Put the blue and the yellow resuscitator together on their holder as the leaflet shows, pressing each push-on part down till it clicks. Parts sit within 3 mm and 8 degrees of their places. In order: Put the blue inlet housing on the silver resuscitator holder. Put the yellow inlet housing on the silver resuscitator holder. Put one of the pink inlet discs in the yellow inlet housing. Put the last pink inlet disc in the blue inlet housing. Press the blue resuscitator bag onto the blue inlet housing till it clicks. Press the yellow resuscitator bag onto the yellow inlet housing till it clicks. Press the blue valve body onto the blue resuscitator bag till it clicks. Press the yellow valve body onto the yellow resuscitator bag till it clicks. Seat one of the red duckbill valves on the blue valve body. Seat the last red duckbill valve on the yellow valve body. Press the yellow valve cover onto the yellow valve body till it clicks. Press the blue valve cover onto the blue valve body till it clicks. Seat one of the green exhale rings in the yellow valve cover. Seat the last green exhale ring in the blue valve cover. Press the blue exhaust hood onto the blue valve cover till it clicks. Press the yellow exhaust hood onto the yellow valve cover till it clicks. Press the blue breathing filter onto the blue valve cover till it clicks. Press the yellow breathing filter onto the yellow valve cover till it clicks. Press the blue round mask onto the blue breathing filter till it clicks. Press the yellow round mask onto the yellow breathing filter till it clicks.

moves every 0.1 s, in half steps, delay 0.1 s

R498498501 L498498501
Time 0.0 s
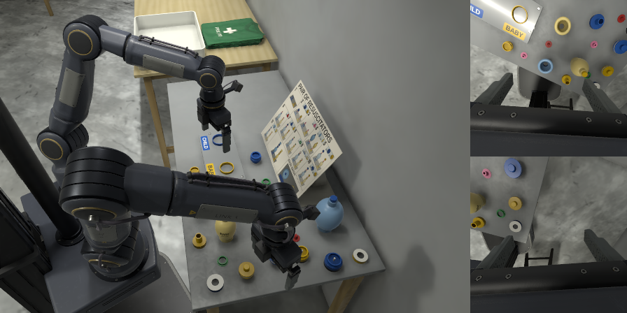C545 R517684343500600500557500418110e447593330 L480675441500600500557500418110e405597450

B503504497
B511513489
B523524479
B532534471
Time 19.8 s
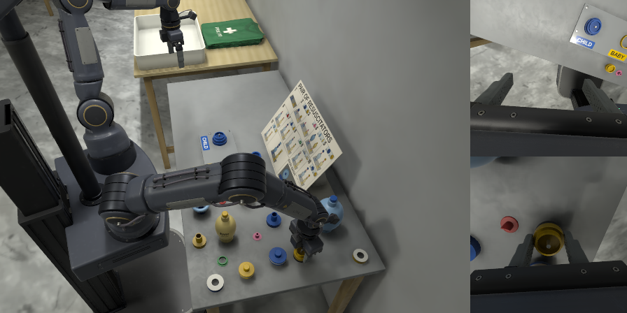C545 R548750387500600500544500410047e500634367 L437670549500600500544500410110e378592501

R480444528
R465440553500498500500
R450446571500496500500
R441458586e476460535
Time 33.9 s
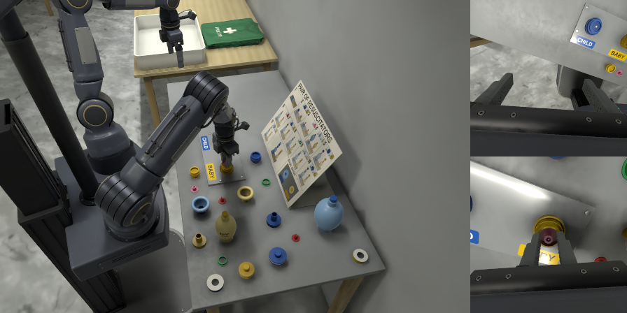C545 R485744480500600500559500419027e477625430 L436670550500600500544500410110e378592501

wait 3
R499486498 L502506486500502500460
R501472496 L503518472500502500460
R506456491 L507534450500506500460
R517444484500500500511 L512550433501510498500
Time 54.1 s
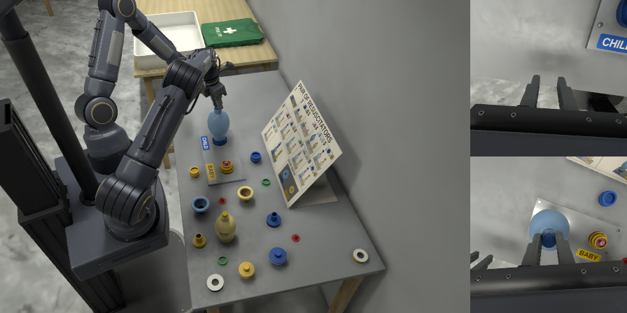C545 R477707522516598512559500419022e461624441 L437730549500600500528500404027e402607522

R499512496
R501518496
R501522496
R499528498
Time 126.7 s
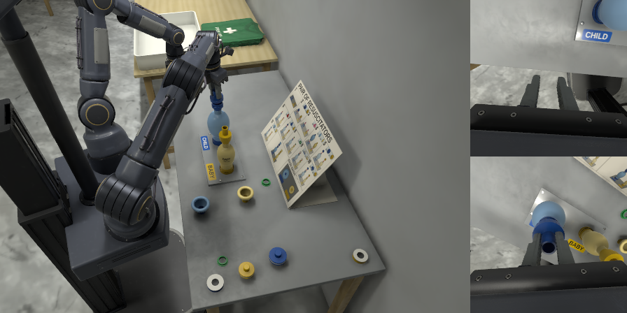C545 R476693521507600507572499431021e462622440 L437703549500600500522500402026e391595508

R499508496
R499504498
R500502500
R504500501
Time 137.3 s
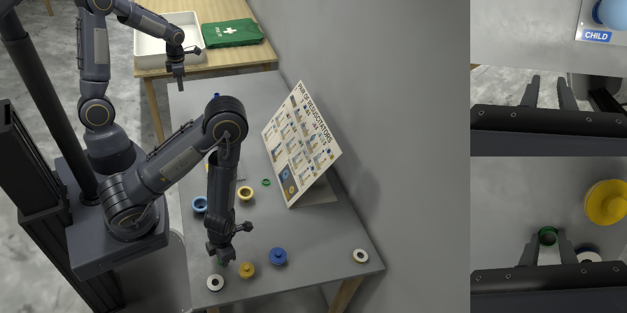C545 R484755382500600500545500411028e490619396 L437703549500600500522500402026e391595508

R499472502
R498450514
R499430527
R501416544501500498500
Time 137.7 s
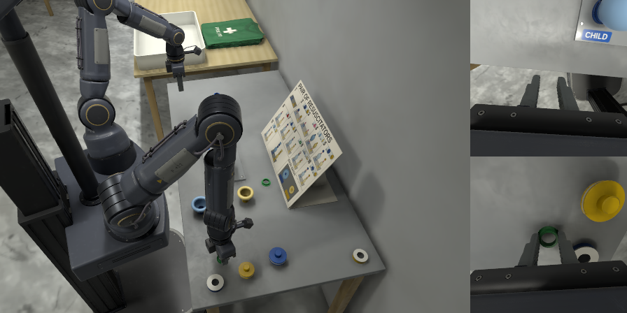C545 R484749383500600500545500411028e486613387 L437703549500600500522500402026e391595508

R501414556501498498500
R497420572502496499500
R496428582502496499500
R499432589503496497500
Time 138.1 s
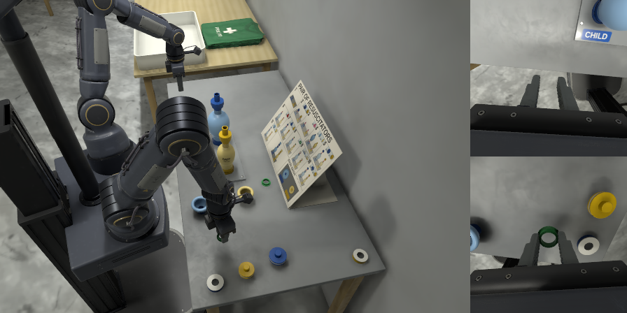C545 R485732394502600500546499411028e470600370 L437703549500600500522500402026e391595508

R499436589503496497500
R499438587503494497500
R501438589503494497500
R501436589505494495500e492494508
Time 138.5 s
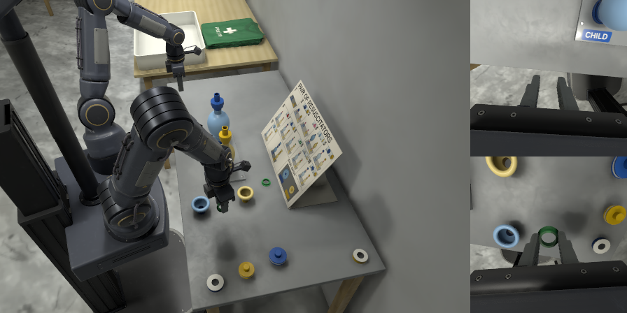C545 R485718413504600501548499413028e463596371 L437703549500600500522500402026e391595508

R499436587505494495500
R502434585504492495500
R501434587504492495500
R499436587504494495500
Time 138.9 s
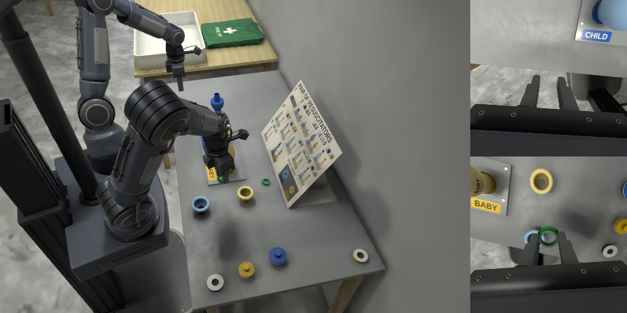C545 R485705431508600504553500415028e461594373 L437703549500600500522500402026e391595508

R499440589504494495500
R499444595503494497500
R500452599503494497500
R500464599503496497500
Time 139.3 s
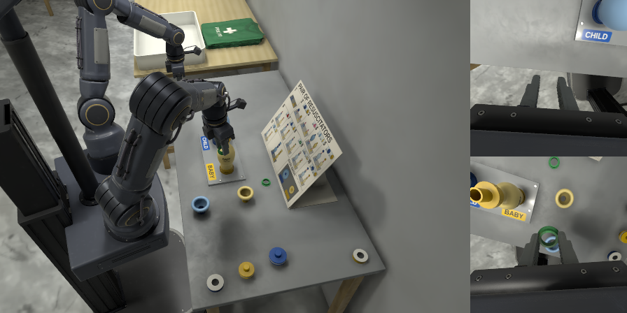C545 R485692450510599506556499417028e462595381 L437703549500600500522500402026e391595508

R499476601503496497500
R500494591503496497500
R500510577
R500526554
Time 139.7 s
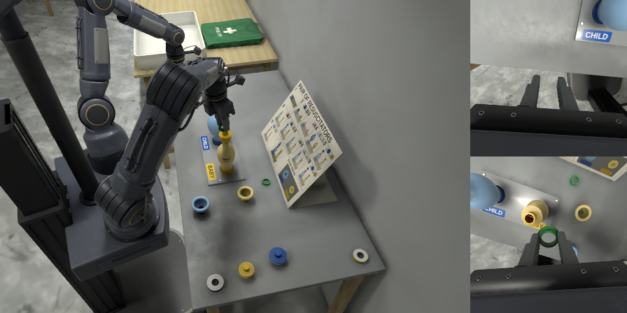C545 R485687471512599508559499419028e466598395 L437703549500600500522500402026e391595508

R499534533502500499500
R500530516
R499522504
R499512498
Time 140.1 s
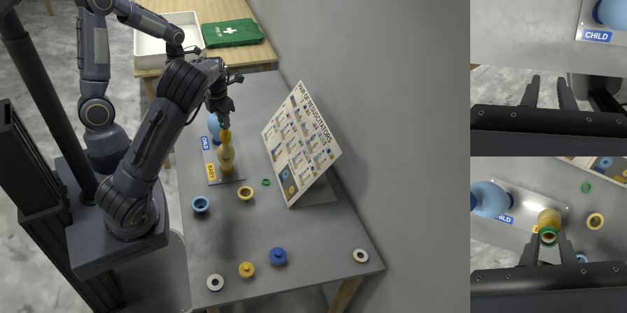C545 R485693480513599509559500419028e468602404 L437703549500600500522500402026e391595508

hold
hold
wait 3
R501498496
hold
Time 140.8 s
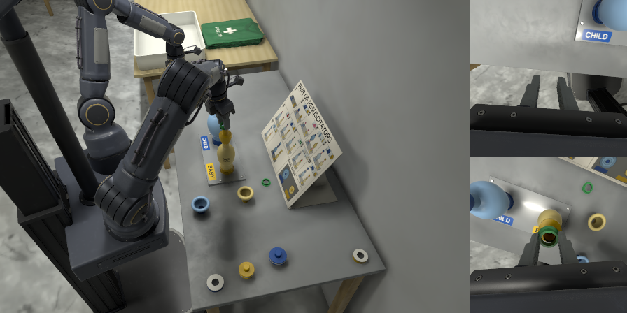C545 R485695480513599509559500419028e469602405 L437703549500600500522500402026e391595508

R499498496
hold
hold
R497502495
R497504495
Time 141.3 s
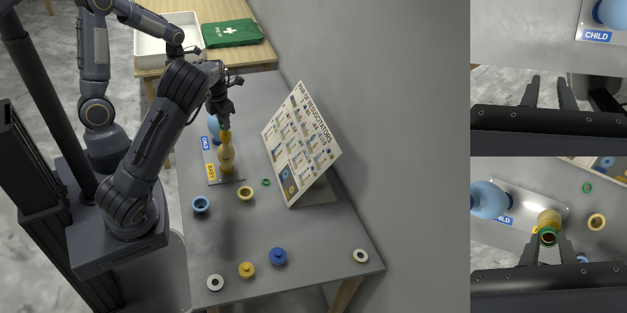C545 R485695480513599509559500419028e469602405 L437703549500600500522500402026e391595508

R497506495
hold
R501502498
R504500501499500504500
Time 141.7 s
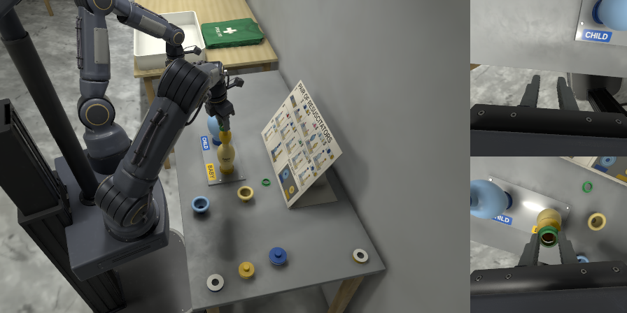C545 R485696479513599509559500419028e469602405 L437703549500600500522500402026e391595508

R502502501496500507500
R501504498492500512500
R499506498488500515500
R499504496487500517500
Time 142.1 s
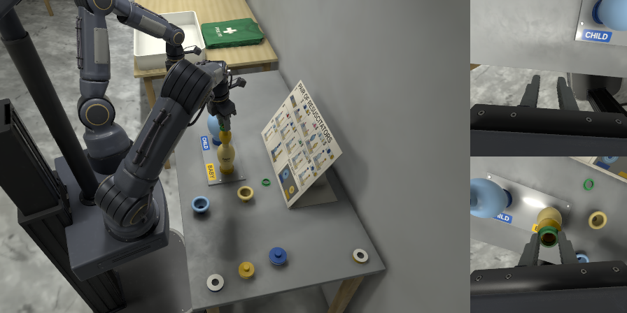C545 R485696480508600506559500420028e471604406 L437703549500600500522500402026e391595508

R497502497
R499500498497500503500
hold
hold
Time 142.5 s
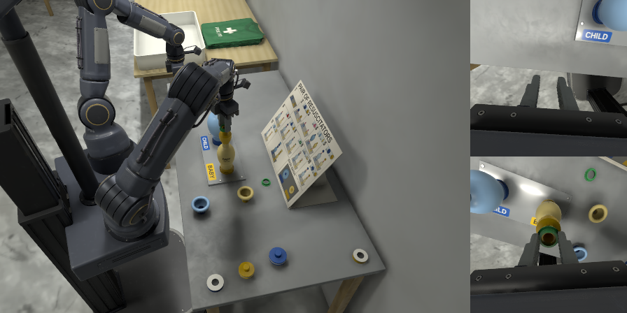C545 R485697480500600500559500420028e473607409 L437703549500600500522500402026e391595508

R499510498
R499520498
R499526496
R501524498
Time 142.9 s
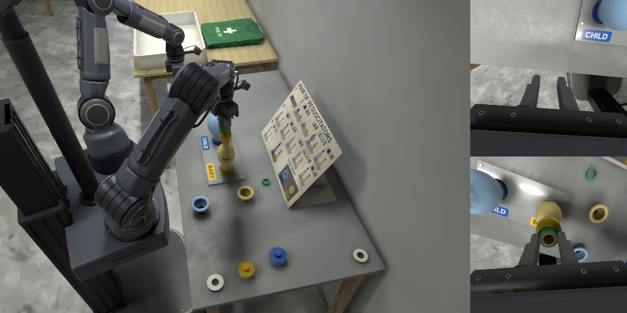C545 R485700480500600499559499419028e474608410 L437703549500600500522500402026e391595508

R499518498
R499510498
hold
hold
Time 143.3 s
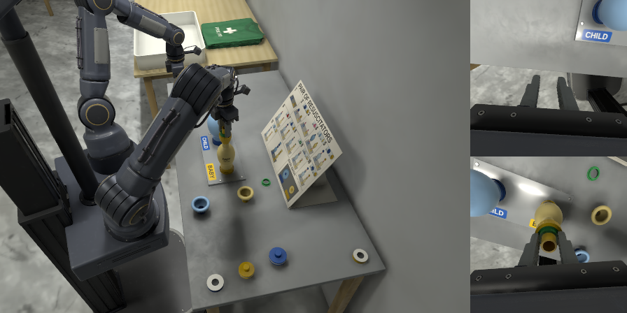C545 R485704480500600500559500419028e474609411 L437703549500600500522500402026e391595508

R501500498500500500514
hold
hold
hold
hold
